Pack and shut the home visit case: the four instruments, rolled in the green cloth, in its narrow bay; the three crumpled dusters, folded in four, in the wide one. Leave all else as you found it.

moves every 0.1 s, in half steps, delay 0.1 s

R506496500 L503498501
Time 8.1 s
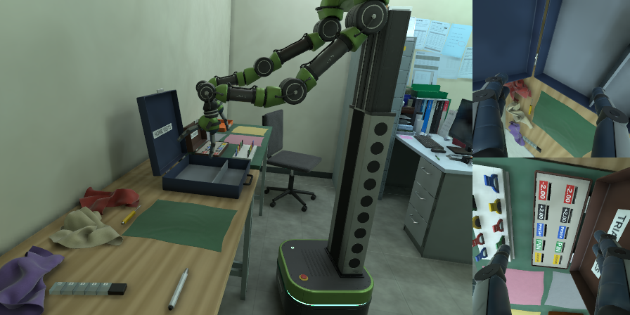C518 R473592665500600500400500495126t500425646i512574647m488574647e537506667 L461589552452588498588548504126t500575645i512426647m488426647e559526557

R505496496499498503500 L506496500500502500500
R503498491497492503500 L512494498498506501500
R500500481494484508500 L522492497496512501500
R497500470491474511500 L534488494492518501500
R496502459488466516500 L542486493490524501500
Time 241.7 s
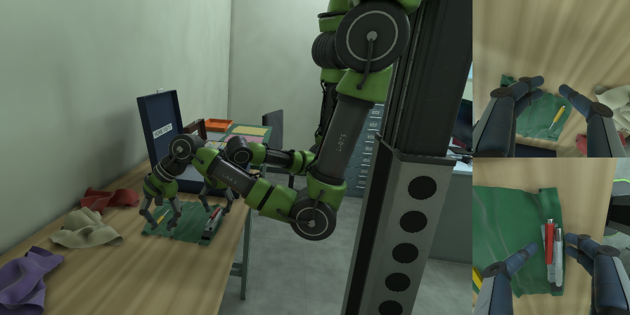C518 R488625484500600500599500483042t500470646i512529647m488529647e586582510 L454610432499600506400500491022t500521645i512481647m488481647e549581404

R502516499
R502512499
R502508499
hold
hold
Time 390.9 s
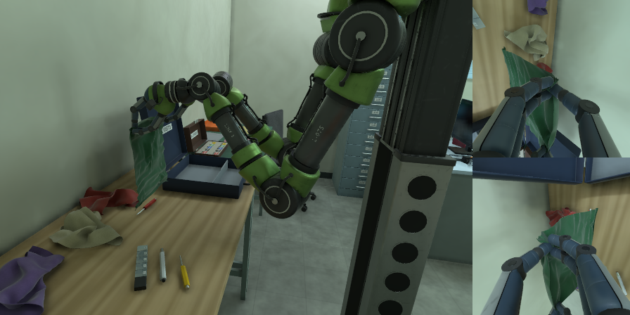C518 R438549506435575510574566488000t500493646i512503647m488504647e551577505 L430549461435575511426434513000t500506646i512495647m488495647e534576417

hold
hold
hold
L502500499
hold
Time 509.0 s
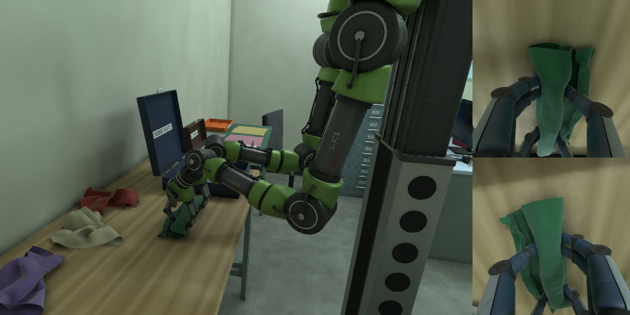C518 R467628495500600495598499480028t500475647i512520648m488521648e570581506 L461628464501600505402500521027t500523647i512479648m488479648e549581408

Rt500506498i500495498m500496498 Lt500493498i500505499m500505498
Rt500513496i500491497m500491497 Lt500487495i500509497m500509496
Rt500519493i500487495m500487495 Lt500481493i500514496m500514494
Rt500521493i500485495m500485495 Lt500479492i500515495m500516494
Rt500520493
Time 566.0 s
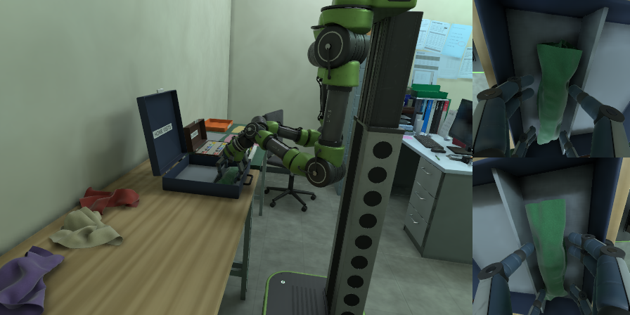C518 R502621583483598498597517481053t500464646i512535647m488535647e613580591 L497621552484598508403483520053t500536646i512465647m488465647e577582479

R502496499 L502496499
R502490499 L502490499
R504482499 L504482499
R504474499 L504474499
R504468499 L504468499
R502460499501502502500 L501460497
R499450503501502504500 L498450492501498504500
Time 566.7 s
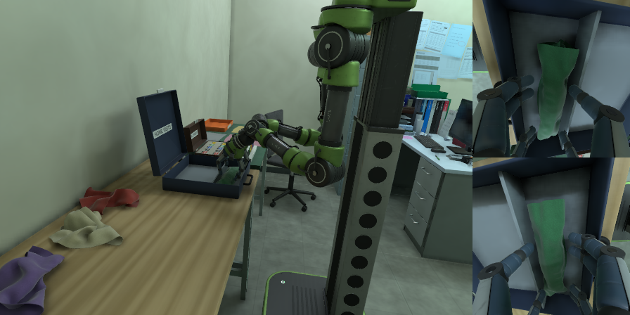C518 R502618583483598498597517481053t500464646i512535647m488535647e613580591 L497618552484598508403483520053t500536646i512465647m488465647e577582479

R495440504502502506500 L493440483502498508500
R490428507503500510500 L485428471504498511500
R484418509502500514500 L477418461502496514500
R478412511504500518500 L468412453503494516500
R473412513504502518500 L462412447502494518500
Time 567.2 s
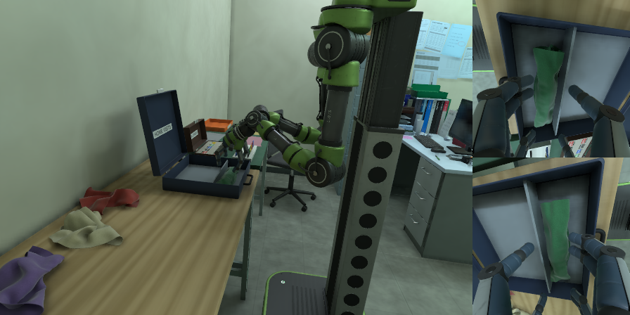C518 R500606584478598500596522480053t500464646i512535647m488535647e611581591 L494606549479597510404478518053t500536646i512465647m488465647e577582479

R465418515505504517500 L453418439502492518500
R459426515507506515500 L445426433499492517500
R455434516507506515500 L440436429499490515500
R449440516506508513500 L435440428499490515500
R449442516506508513500 L432444425498488513500
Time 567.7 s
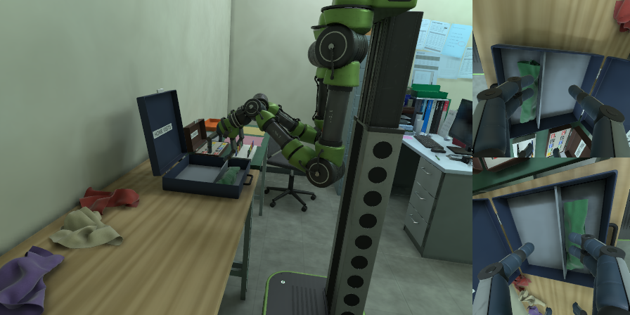C518 R493590587467594504592533479053t500464646i512535647m488535647e604582590 L484590537468594509407467513053t500536646i512465647m488465647e577582479

R447444517507508510500 L432444425498488513500
R447444517508508512500 L432444425496488514500
R447446517507508510500 L433444427496488514500
R453448517506508511500 L438448431496488514500
R459454515505508509500 L445454438497490511500
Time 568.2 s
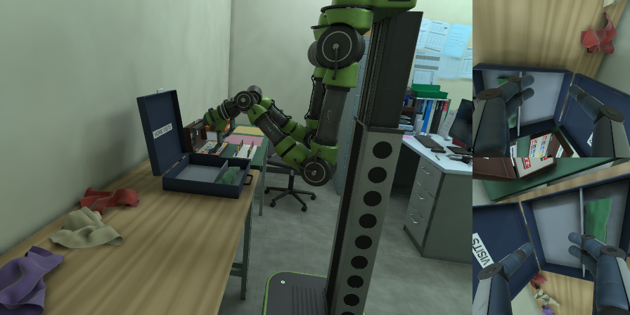C518 R481578591460591510588541476053t500464646i512535647m488535647e591582589 L470578522459591505409459506053t500536646i512465647m488465647e572582483

R468464512504506507500 L460464452499492509500
R479474507504504505500 L472474465
R489486504 L486486481
R496492501 L495492491499498503500
R500496500501502502500
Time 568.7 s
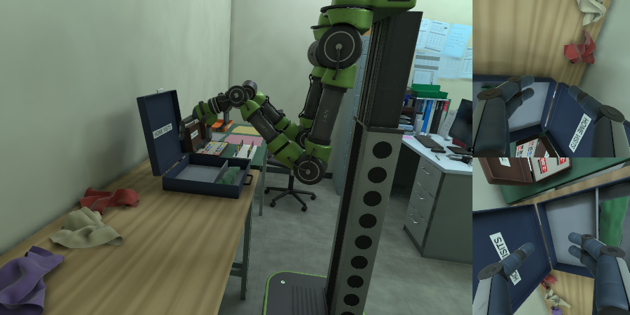C518 R474572593456589514585546473053t500464646i512535647m488535647e583581588 L461572512454589502411454502053t500536646i512465647m488465647e567581484

L502498499
hold
hold
hold
hold
B500505500
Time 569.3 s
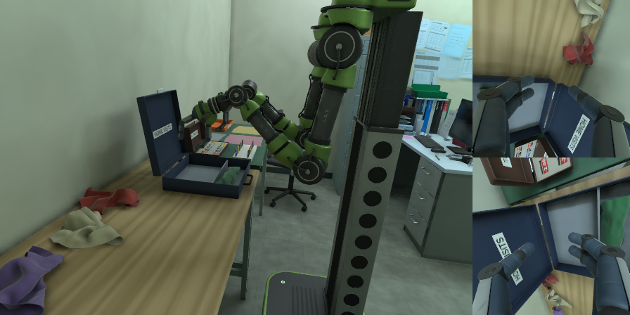C518 R474571594456589515584546473053t500464646i512535647m488535647e583581588 L461571512453588501412453502053t500536646i512465647m488465647e567581484

B500513500
B500524499
R501498491 B500533499
B501542499
B501550500
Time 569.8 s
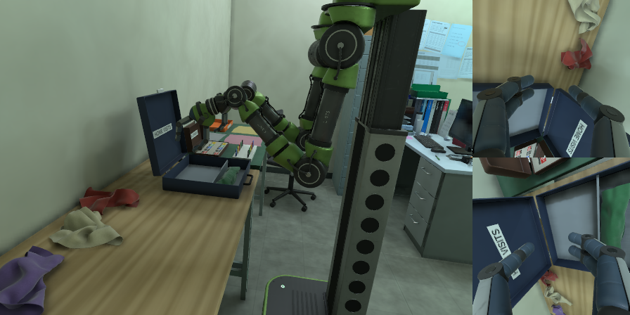C518 R473571584456589514584546473053t500464646i512535647m488535647e581581580 L459571503453588501412453502053t500536646i512465647m488465647e565581476

B501558499
B500563499
B501567499
B501570499
B501572499
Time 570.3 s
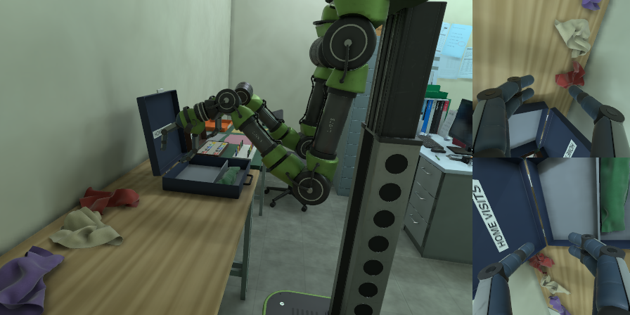C518 R467571550456589515584546472053t500464646i512535647m488535647e575581544 L453571469453588501412453502053t500536646i512465647m488465647e558581440

B500572499
B501570499
B501567499
B501563499
B500558499
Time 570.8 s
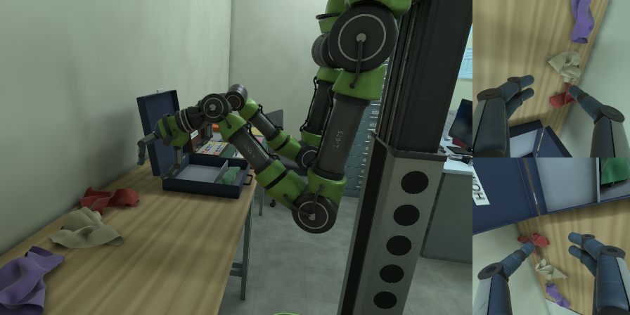C518 R461571518456589515584546472053t500464646i512535647m488535647e570581515 L446571437453588502412453502053t500536646i512465647m488465647e553581412

B500552499
B500544499
B501535500
B501525500
B500515500
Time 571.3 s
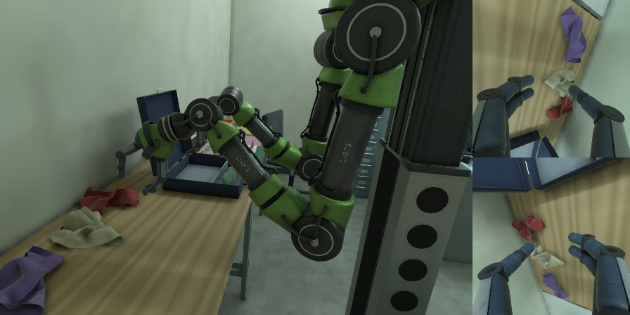C518 R457571496456589515584547472053t500464646i512535647m488535647e566581491 L442571414453588502412453503053t500536646i512465647m488465647e548581387

hold
hold
hold
hold
hold
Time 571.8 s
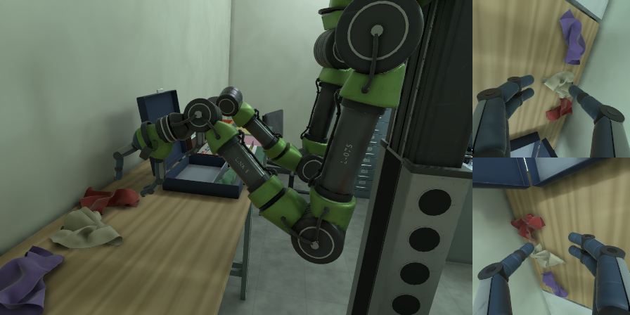C518 R457571495456589515584546472053t500464646i512535647m488535647e565581487 L442571413453588502412453503053t500536646i512465647m488465647e547581384

hold
R501504497 L501504497
R503518501e500518500 L503516501e500518500
R503536501e500536500 L503536501e500536500
R503554501e502552499 L503554501e502552499
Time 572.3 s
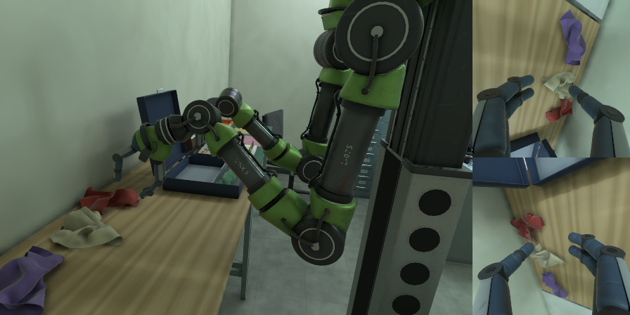C518 R456573494456589515584546472053t500464646i512535647m488535647e565582487 L442573413453588502412453503053t500536646i512465647m488465647e548582384

R502564499e504556501 L502564499e506556498
R502562499e504556501 L502562499e504556499
R502558499e502556499 L502558499e502556499
R504552499e498556501 L502552499e498556501
R502554499e498556501 L502552499e498556501
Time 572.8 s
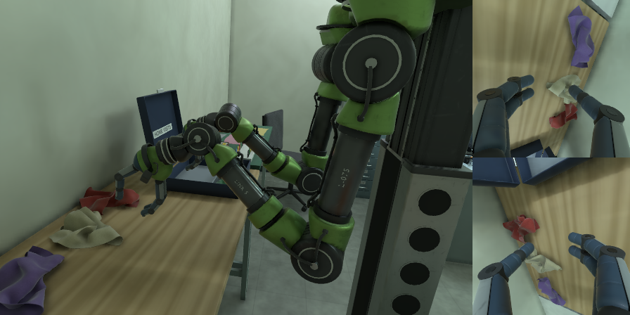C518 R456585494456589515584546472053t500464646i512535647m488535647e566592487 L442585413453588502412453503053t500536646i512465647m488465647e548592383

R502550499e496556499 L502550499e496556501
R502542499e489554499 L502542499e490554503
hold
hold
hold
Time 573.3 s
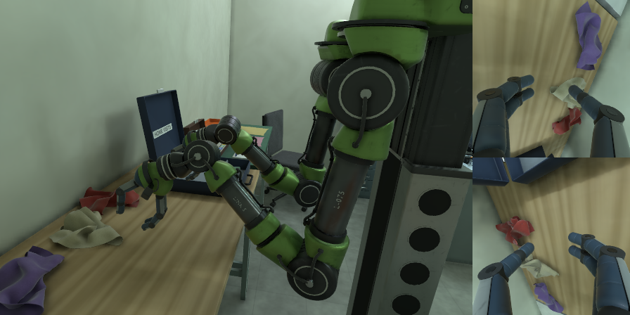C518 R456594494456589515584546472053t500464646i512535647m488535647e565603487 L442594413453588502412453503053t500536646i512465647m488465647e548603384

hold
R493502498t500497500i500503500m500503500 L499502503t500503500i500497500m500497500
R480504496499500498500 L494504506499498498500
R457506489499500496500t500497500i500503500 L483508512500496494500i500497500m500497500
R434510483498500492500 L472510517499494490500
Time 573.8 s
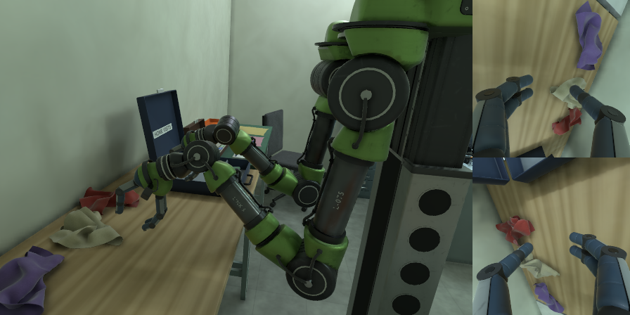C518 R455594494457589515584546472057t500462646i512537647m488537647e564604487 L441594413454589501411454502058t500538646i512463647m488463647e547604384

R411512478497502490500 L463514522500494487500
R397514474497502490500 L458516526500492485500
R388514472495502491500 L455518529501492485500
R387514473495500491500 L453520530501490485500
R387514473494500489500 L453520530501492485500
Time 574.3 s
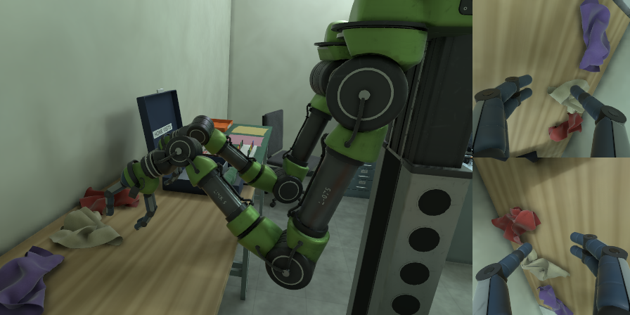C518 R436597489463592514587540470059t500461646i512538647m488537647e547600485 L433598418462593499407462498059t500539646i512462647m488463647e537602389

R388514472496500489500 L453518530500492485500
R395514474497502490500 L456516527500492487500
R407512477498502492500 L462514525500492487500
R429508483 L472512517501494491500
R451504486497500497500 L481506514502496493500
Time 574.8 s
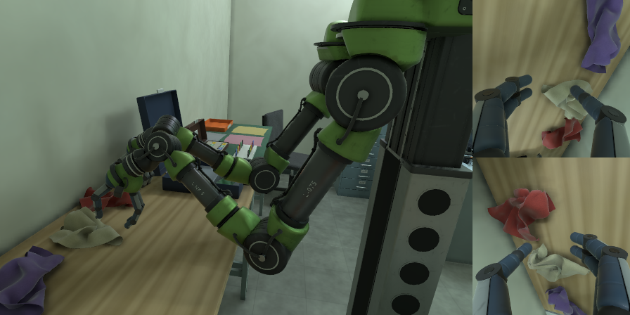C518 R414601484470595512589532468059t500461646i512538647m488537647e526590482 L424602424472596498404472492059t500539646i512462647m488462647e525598394

R474500491
hold
hold
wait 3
R503500501
hold
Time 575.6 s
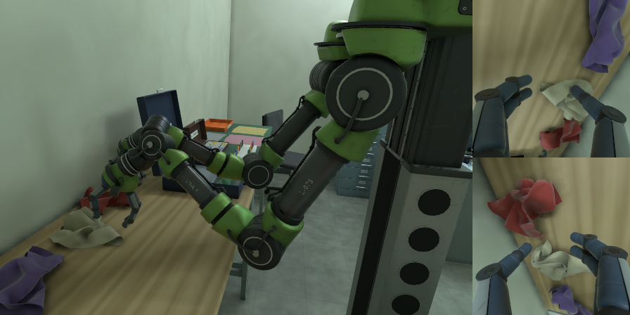C518 R409601483471595510590531468059t500461646i512538647m488537647e521586481 L422602425474597498404474491059t500539646i512462647m488462647e522596396

R503500501
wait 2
R499498498t500505500i500495500m500495500 L506494494503500501500
R494498495499502498500 L512488486507502502500
R486494490499504496500t500505500i500495500m500495500 L524476471515504501500
R478494484498504494500t500502500i500499500m500499500 L535466457523506501500
R471490476498506492500t500507499i500495499m500495499 L545456444532508502500
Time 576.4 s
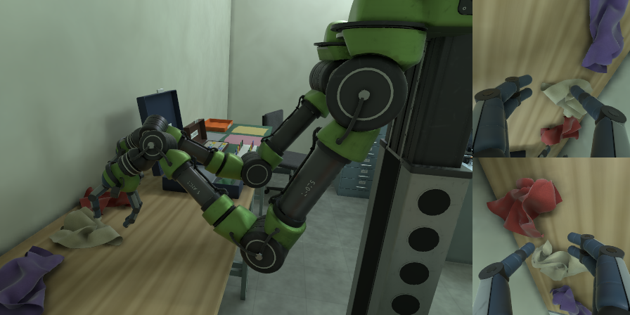C518 R408601482473596510590529467050t500466646i512533647m488533647e520585481 L424600423474596503404474491059t500539646i512462647m488462647e523597394

R466492473497508490500t500503500i500497500m500498500 L552448433537510503500
R464488472497508490500t500509498i500493499m500493499 L557444427539512504500
R462490472495508491500t500498500i500500501m500500501 L561442426541512504500
R462490472495508491500i500501500m500501500 L561442426541512504500
R462490472495508491500 L559442429541512504500
